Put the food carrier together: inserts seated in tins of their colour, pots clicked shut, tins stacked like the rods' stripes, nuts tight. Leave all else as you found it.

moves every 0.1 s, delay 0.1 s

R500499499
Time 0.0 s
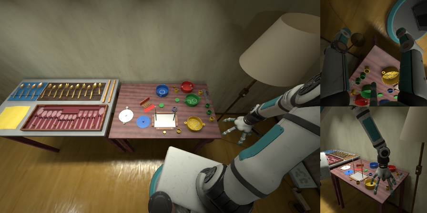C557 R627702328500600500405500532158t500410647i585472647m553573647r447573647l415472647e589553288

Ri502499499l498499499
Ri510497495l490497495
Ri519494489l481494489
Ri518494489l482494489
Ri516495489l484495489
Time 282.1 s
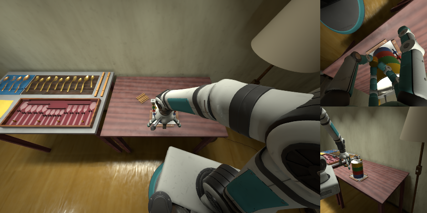C557 R502660331500599511500489599019t500483646i589471645m511514646r490514646l410471645e544533258

R476475537501497498500
R475478539501497498500
R476480539501497499500
R479483537501497499500
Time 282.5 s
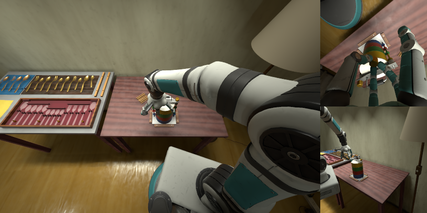C557 R491649347503599512495488599019t500483646i589471645m511514646r490514646l410471645e537536267

R487494531
R494505525500499500500
R498508517
R500506510501500500500
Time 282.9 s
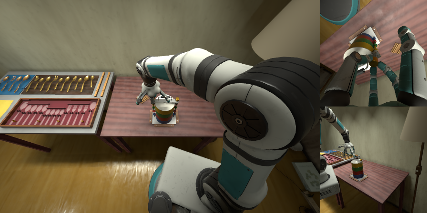C557 R486648360504599512492489599019t500483646i589471645m511514646r490514646l410471645e532540276

R501503504
hold
hold
hold
hold
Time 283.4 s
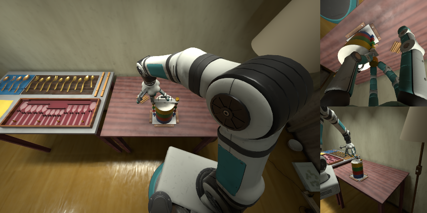C557 R485650362504599513493488599019t500483646i589471645m511514646r490514646l410471645e532540278

R501502498500500499500
R501505498499500499500
R500508499499500499500
R501509499
R501508499
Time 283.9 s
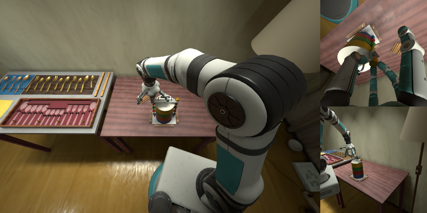C557 R485653362505599512493489599019t500483646i589471645m511514646r490514646l410471645e530541279

R501506499500500500500
hold
hold
hold
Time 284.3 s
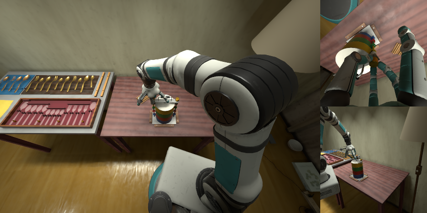C557 R485655362505599512493489599020t500482646i589471645m511515646r489514647l410471645e530542280

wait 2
R501502499t500506497m497496498r504495497
Rt500501500m500499500r500499500
Rt500499500m500501500r500501500
Rm501501500r500501500
R501499499t500499500r500501500
R501493499t500499500m501501500r499501500
R501484499t500498500m501502500r499502500
R501478498t500498499
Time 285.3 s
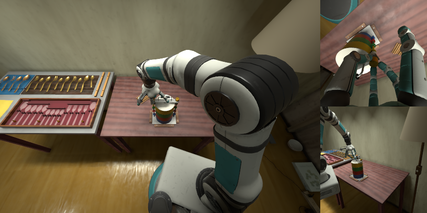C557 R485653362506599511493489599024t500480646i589471645m512516646r488516647l410471645e531541279

R501476498i504499498m500501500r499501500l496499498
R501477499t500499500i513496492m501500500r499501500l487496492
R500482500t500499501i518494489m501500500
R500489499i515495490l487496492
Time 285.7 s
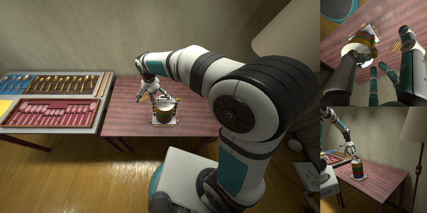C557 R486643362505599512492489599027t500479646i596469641m513517646r487517647l404469641e533539276

Ri511496491l489496491
R501498499i505498495m500501500l490497492
Ri506498495l495498495
hold
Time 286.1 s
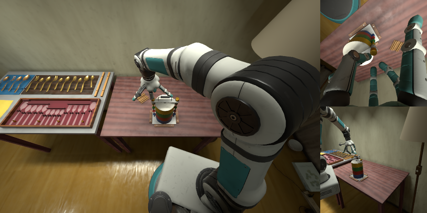C557 R485641362506599511492489599028t500478647i607465635m513518646r487518647l392465633e533539275

Rl496499496
hold
Rl497499497
Rt500508500i492503507m500500502r500501502l507503505
Rt500524496i466513521m501502505r501501504l531513519
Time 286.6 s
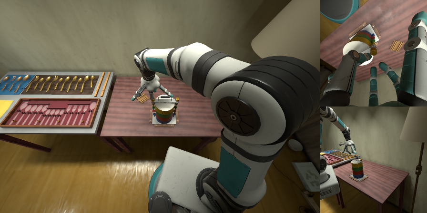C557 R485641362506599511493489599028t500478647i611464631m513518646r487518647l392465633e533539275

Rt500538489i439524526m504506509r502502506l556523523
Rt500536486i430527518m499500506r498507507l569528515
Ri447520507m499500503r501501504l551520506
Rt500511493i472510500m497496500l529512500
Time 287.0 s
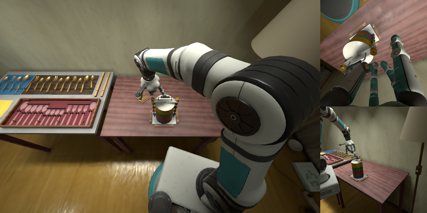C557 R485641362506599511493489599032t500517637i549488658m516523655r486524654l450489658e533539275

Rt500506496i490504499m499499500r502498500l507503499
Rt500499501i487504495m498498498r502497497l506501497
Rt500494504i492501485m498496486r502495485l509499486
Rt500482512i494498467m499498468r499498467l510498467
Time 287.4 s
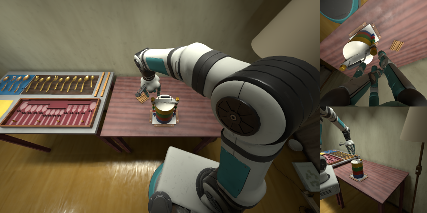C557 R485641362506599511493489599030t500523633i522497655m513519654r489520653l470497655e533539275

Rt500479513i507494459m504504459r496501459l501495458
Rt500482512i510494468m505508468r496506470l498496465
Rt500487508r498506482l494496485
Rt500495502m502504497r498504497l495498497
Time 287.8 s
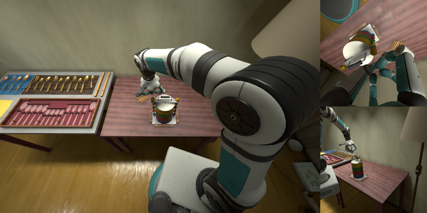C557 R485641362506599511493489599018t500503645i522493612m514520612r486518613l478493612e533539275

Ri502499498m501501498r498503497l497499498
R501499499499497500500
R501500499498479498500m500500498
R501501499497461497500
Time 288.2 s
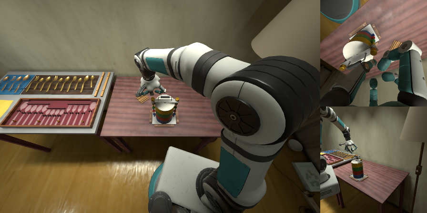C557 R485641362505599511486490599020t500500646i525492609m516521609r484522609l475492609e533539276

R501503499496454497500
R501504499496452497500
R501505499496452497500
R501505499496452497500
